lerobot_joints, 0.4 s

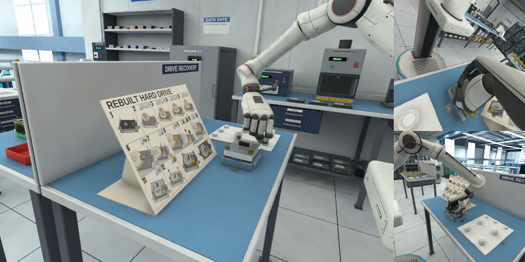R joints 30 46 79 -21 111 164, 515 -218 54, -2 3 -100, -58 82 3, 1, tips 24 51 154, 27 82 157, 9 64 89, -14 61 79, -31 59 72. Torso joints 590. Base. Camera 341 657 369, 43 -85 -31, -88 -47 4
{"j1.pos": 30.2, "j2.pos": 45.7, "j3.pos": 79.2, "j4.pos": -21.0, "j5.pos": 111.4, "j6.pos": 163.6, "grip.pos": 1, "thumb_x.pos": 24.4, "thumb_y.pos": 50.9, "thumb_z.pos": 154.1, "index_x.pos": 26.9, "index_y.pos": 82.0, "index_z.pos": 156.9, "middle_x.pos": 8.8, "middle_y.pos": 63.9, "middle_z.pos": 88.8, "ring_x.pos": -14.1, "ring_y.pos": 60.9, "ring_z.pos": 79.3, "little_x.pos": -31.2, "little_y.pos": 59.3, "little_z.pos": 71.8, "t1.pos": 590.3, "forward.pos": 0.0, "left.pos": 0.0, "turn_left.pos": 0.0}

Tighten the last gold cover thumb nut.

{"j1.pos": 24.7, "j2.pos": 46.6, "j3.pos": 77.5, "j4.pos": -35.5, "j5.pos": 116.2, "j6.pos": 145.9, "grip.pos": 4, "thumb_x.pos": 24.2, "thumb_y.pos": 47.6, "thumb_z.pos": 154.4, "index_x.pos": 28.6, "index_y.pos": 83.7, "index_z.pos": 157.2, "middle_x.pos": 8.8, "middle_y.pos": 63.9, "middle_z.pos": 88.7, "ring_x.pos": -14.6, "ring_y.pos": 60.6, "ring_z.pos": 79.6, "little_x.pos": -30.5, "little_y.pos": 58.9, "little_z.pos": 72.3, "t1.pos": 590.3, "forward.pos": 0.0, "left.pos": -0.1, "turn_left.pos": 0.0}
